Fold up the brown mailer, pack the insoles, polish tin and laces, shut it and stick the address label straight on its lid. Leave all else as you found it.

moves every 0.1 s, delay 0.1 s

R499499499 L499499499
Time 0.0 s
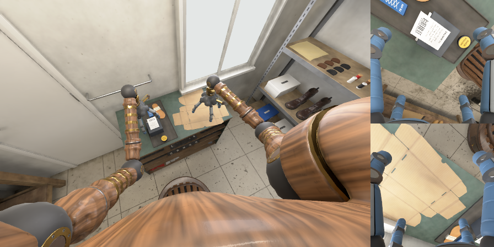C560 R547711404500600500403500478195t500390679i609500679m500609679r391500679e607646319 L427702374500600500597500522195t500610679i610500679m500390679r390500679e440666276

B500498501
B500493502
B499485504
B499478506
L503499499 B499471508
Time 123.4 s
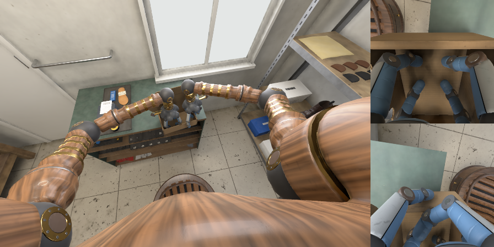C560 R521700383518598499460507409086t500492677i474500613m499597679r495518672e604616347 L478705371500600500409500543058t500539679i540499679m498461679r460499679e395628309

R493502522500504500500 L493504528500504499500t500502501i501500501r494500503
R493502527499505500500 L492504534500505499500t500501500i500500501r495500502
R492502529499505500500m501500500 L491505536500505500500t500500501i499501500r496500502
R492502528500504500500 L492505535500505500500t500499500i498501500r496500502
R493501525500504500500 L493505531500504499500i497501500r497500502
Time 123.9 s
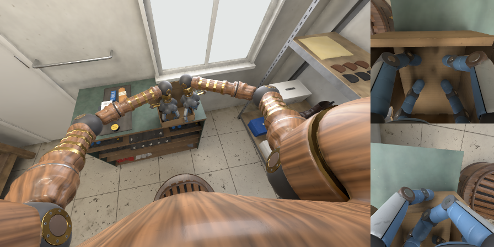C560 R517701395518598498454506411086t500492677i474500613m500598679r495518672e597615351 L475706386500600499413500549059t500541680i542499680m500462679r459500680e400622316

R495502519500503500500m499499501 L494505523500503499500t500498499i496501499
R496502513500502500500m498498501 L496505516500503499500i496501499r497501501
R498501506m496496501 L498506508i496501499
L499506502500501500500t500499499r497501501
R500502500 Li497500499
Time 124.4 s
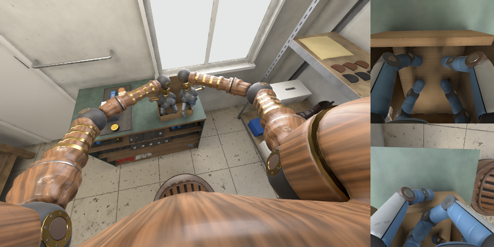C560 R515701404518598497450506414087t500492676i474500613m501599679r495518672e591614353 L472706398501600500415501553057t500538679i539500679m500462679r461499679e404619320

hold
Lr498502501
hold
Rt500497498m500504500r495499501
Rt500490500m500506500r493500501
Rt500489501m500506500r493500501 Lt500500501
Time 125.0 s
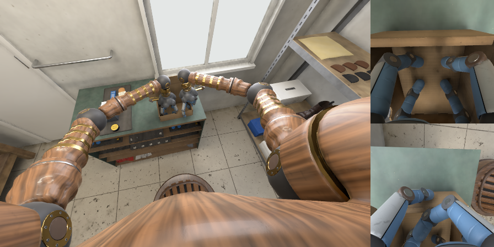C560 R515701404518598497450506414090t500490676i474500613m501600679r493519672e591614353 L472706398501600501415500553056t500537678i537500678m500462679r461500679e404619320

Rt500488502m500506499r493500501
R500503499t500488500m499506499r493500500 Li500500501r498502501
R500500499t500489499m498506498r493500500 Lt500501501
Rt500489499i500500501m498505499r493500500 Li501500501m500501500r499502501
R500502499t500489498i500500502m499505499r493500500 Li502500500r499502501
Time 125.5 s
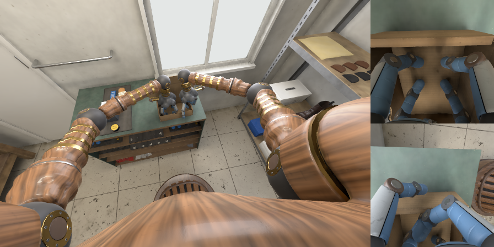C560 R515701404518598497450506414118t500472676i474500613m500610677r483519673e591614353 L472706398500600500415500553055t500537679i536500679m500462679r461500679e404619320

Rt500487500i500500501m501503500r493500500 Lt500502500
Rt500485501i500500502r493500500
Rt500487501i500500503m501499500r492500500 Lt500503501i502500501
Ri501500504m500499500r491500501 Lr499501501
Ri501500505r490500502
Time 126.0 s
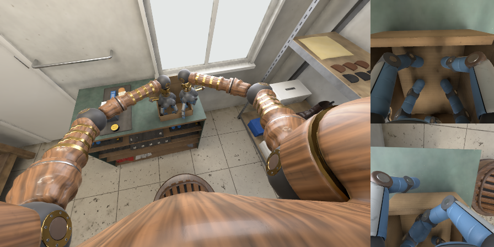C560 R515701404518598497450506414141t500452676i474500612m500613677r473519672e591614353 L472706398501600501415500553055t500537679i537500678m500463679r462501679e404619320

R499502500i502501505r489500502 Li502500501
R499504499i502501506 Lr500501501
R500507499 Lt500503501
R500509499 Lm500499500r500500501
R500510499i503499508m500500501 Li503500501
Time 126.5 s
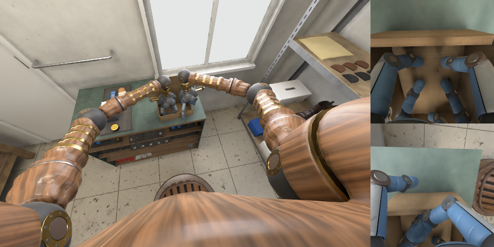C560 R515702404517598497450506414143t500450676i473501611m500613677r461519675e591614353 L472706398501600501415500553055t500537679i537500678m500463679r462501679e404619320

Ri503499510
Ri504498512m501499501 Li503499501
Ri504498512m501497501 Lt500503501
Ri505497513m500496501 Lr500499500
Rm499496501 L500503498t500506501i506499501m500497500r497499500
R499503499e495497503 L500493497t500510501i510499501m500495500r494499500e500495504
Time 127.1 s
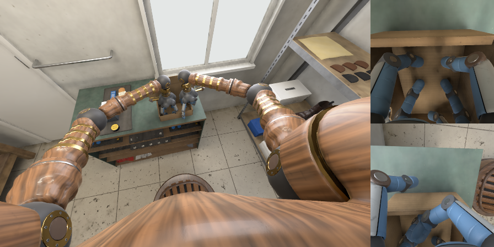C560 R515702404517599497450506414141t500450676i474499611m501611678r461519675e591615354 L472706398501600501415500553056t500537679i537500678m500462679r462501679e404619320

R497496498 L501480495499499500500t500510501i510499501r494499500e495490504
R498485496500499501500 L501467493t500505500i504500500r497500500
R501474494500499503500i498503496m499505498 L502460489499499500500t500500499i498500500
R508463493501501506500t500499501m500504499r500494502 L501459485t500497500r501500500
R512459493501501509500t500498502i497502492m500504499r500489503 L500462485t500496500
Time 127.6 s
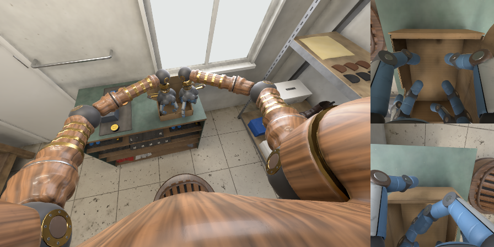C560 R515694401514599498451505413141t500450676i476499618m500612677r461519675e595612352 L473692393500600500414501552069t500546679i545499679m500457679r456500679e400615319

R509473496501501506500r500489503 L499477490t500497500
Rt500499502r500489502
R499501500499500500500r500492501
Rr500494501
R499499499
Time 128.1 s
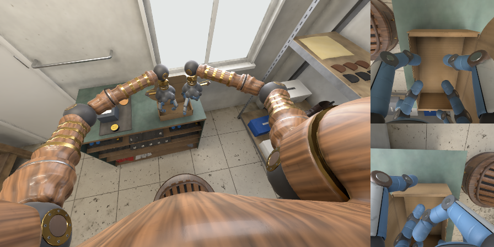C560 R518685401507600499449502414146t500448679i474500613m500614677r460502678e604610350 L473684391500600499414501552066t500543679i543499679m500457679r457500679e396612319

hold
R502494497500500501500 L499495496
R509479496501501504500 L498484492501500500500
R513470495502501506500 L498477489
R509480495501501505500 L499484492
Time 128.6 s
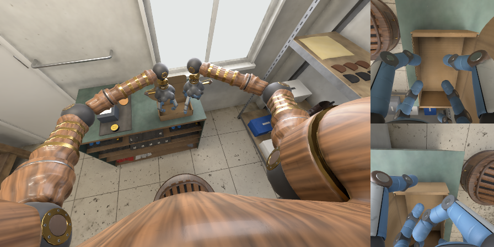C560 R520679400503600500449501414146t500448679i474500613m500614677r460501679e607610348 L473680388500600500414500552066t500543679i543499679m500457679r457500679e395612319

R502494497
hold
L499501500500500500500
R502499497t500504500i525500547m500491502r504499500 L494499497t500503500i503501500m500497500r497500500
R510497487t500510500i549500566m500486502r509499500 L479498490500499500500t500509500i509501500m500491500r491500500
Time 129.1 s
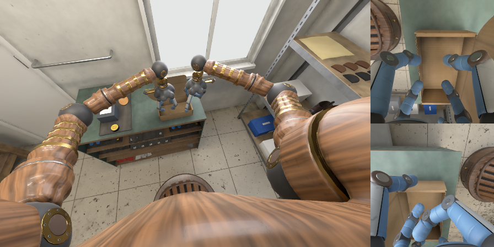C560 R521676399500600500448500415146t500448679i474500614m500614677r460501679e611609346 L472678388500600500414500552066t500543679i543499679m500457679r457500679e394611319

R519496477t500512500m500484502r512500500 L463497484501498500500t500514500i514500500m500486500r486500500
R525495470t500512500m500487501r512500500 L451497482501498500500t500517500i517500500m500483500r482500500e463501474
R527494468t500512500i513500507m500488500r506500500 L444497483500498500500t500513500i514500500m500486500
R528495467t500512500m500489500r506500500e528500478 L443498486500498500500
R529496467499500499500t500512500m500489500 L444500489500498500500
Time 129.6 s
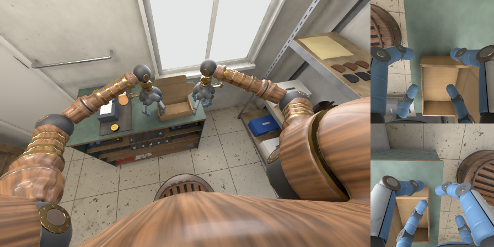C560 R533674386499600501448501415107t500466679i522500679m500592679r473500679e624611337 L449676380500600502413499549104t500562679i561500679m500439679r439500679e377612307

R530495467t500506500m500488500 L444501493500498501500
R530495467t500505500m500488500 L444501498500497501500e476494477
R530495467m500488500 L443501505
R530495467m500488500 L442501510500498501500
R529495467m500488500 L443502515501498500500
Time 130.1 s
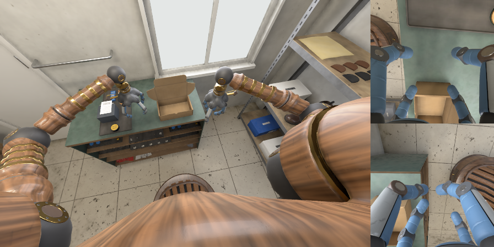C560 R552671367500600501448501415078t500476679i523500679m500574679r476500679e643611317 L415677380500600502411499545108t500564679i564500679m500436679r437500679e360610290

R529495467m500488500 L443503520501497500500
R530495467m500488500 L442503524501497501500e496488503
R529496468m500488500 L445503527e499486509
R525496472m500488500 L451503527501498501500
R519497478m500488500e516483480 L463503522
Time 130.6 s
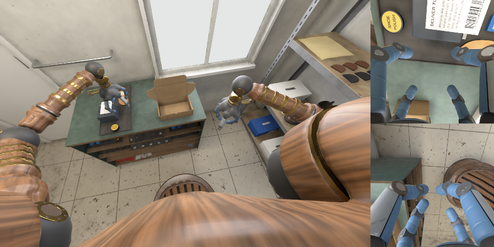C560 R566669352500600501448501415062t500476679i523500679m500558679r476500679e654609300 L387679392500600502409499542108t500564679i564500679m500436679r437500679e358606289

R510498488m500487500e509482495 L481502512
R503499496m500488500
Rm500487500 L500500499
Rm500487500
Rm500487500
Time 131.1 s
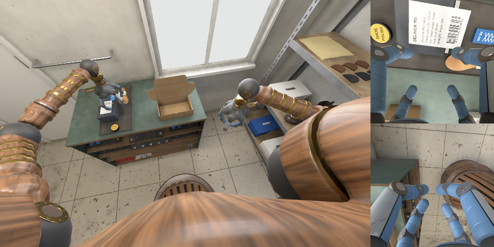C560 R570669347500600500448500415042t500476679i523500679m500538679r476500679e659604294 L379680397499600503409498541108t500564679i564500679m500436679r437500679e359604292

Rm500487500 L501499499
R501499499i501500500m500498500 L502499499
Rm500493499
L501499499
hold
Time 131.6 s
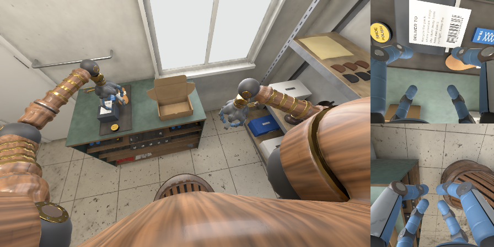C560 R570669347500600500448500415032t500476679i524500679m500528679r476500679e659604294 L380680397499600503409498541108t500564679i564500679m500436679r437500679e359604292

hold
hold
B503500500
B510500500
L500500500 B519499501
B528499501
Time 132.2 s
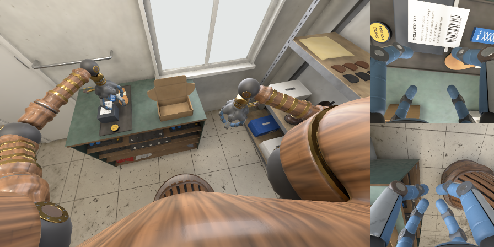C560 R570668348500600500448500415028t500476679i524500679m500524679r476500679e659604297 L379679398499600504409498541108t500564679i564500679m500436679r437500679e359604295

B536499501
B541499501
B544498501
B545498501
B544499501
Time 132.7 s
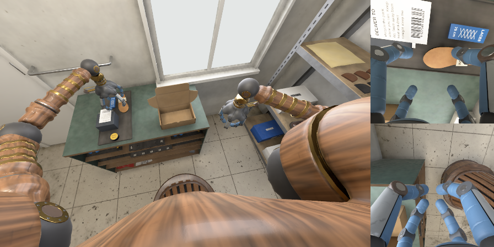C560 R570669348500600500448500415028t500476679i524500679m500524679r476500679e659604294 L380680397499600503409498541108t500564679i564500679m500436679r437500679e359604292

B541499501
B537499501
B532499501
B525499501
B516499501
